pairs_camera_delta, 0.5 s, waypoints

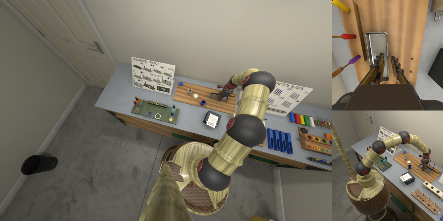R 532 -120 1101, 0 39 92, -27 89 -38, 21. Base. Camera 1016, 0 -39 -92

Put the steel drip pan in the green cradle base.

position x=-1 y=+3 z=+7 rotation rx=+0.3 ry=+0.1 rz=-0.1 grip=-21 | base forward=+0 left=+0 turn_left=+0.0
